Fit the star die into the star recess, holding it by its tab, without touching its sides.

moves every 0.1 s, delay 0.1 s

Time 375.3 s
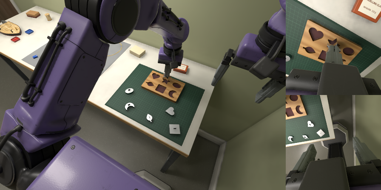C555 R558574303500600500586500449094e563503221 L529628366500600500598500478000e485528310

L500507499
L500507499
L500507500
L500507500
L500507500
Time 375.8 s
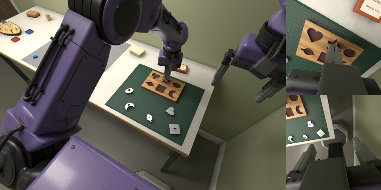C555 R558574303500600500586500449094e563503221 L529631365500600499598500478000e486529311

L500507500
L500507500
L500507500
L500507499
L500506499
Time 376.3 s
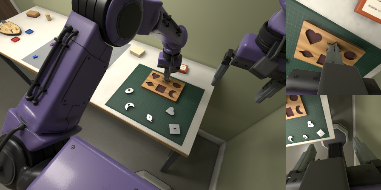C555 R558574303500600500586500449094e563503221 L529634366500600500598500478000e486531312

L500506499
L500505500
L500504500
L500503500
L500503500
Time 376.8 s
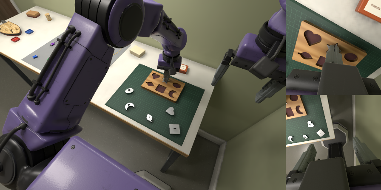C555 R558574303500600500586500449094e563503221 L529636365500600500598500478000e487531312

hold
L500500500
L500500500500500500500
hold
hold
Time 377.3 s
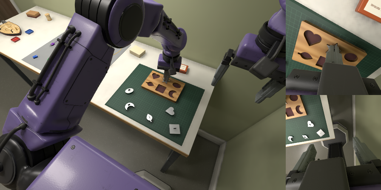C555 R558574303500600500586500449094e563503221 L529636365500600500598500478000e487531312

hold
hold
L500500500500500500516
hold
hold
hold
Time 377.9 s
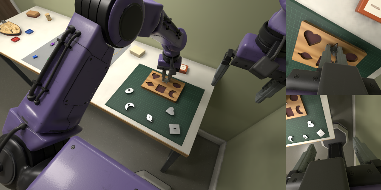C555 R558574303500600500586500449094e563503221 L529636365500600500598500478016e487531312

L500498500500500500516
L500491500
L499480499500500500523
L499465498
L497453496500500500515
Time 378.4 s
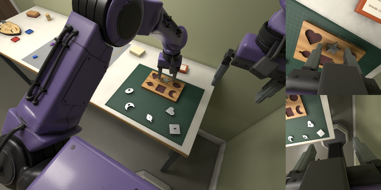C555 R558574303500600500586500449094e563503221 L529631365500600500598500478055e486529311

L496447493
L494448490
L494457489
L494468490
L496481493
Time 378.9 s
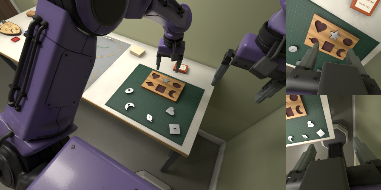C555 R558574303500600500586500449094e563503221 L527613362500600500598500478070e480519304

L498491496
hold
hold
hold
hold
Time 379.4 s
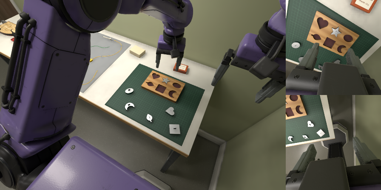C555 R558574303500600500586500449094e563503221 L526611361500600500598500478070e479518303

hold
hold
hold
hold
hold
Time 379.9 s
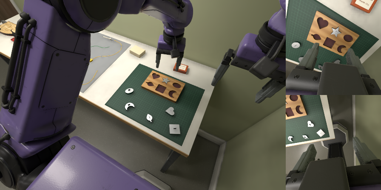C555 R558574303500600500586500449094e563503221 L526611361500600500598500478070e479518303

done
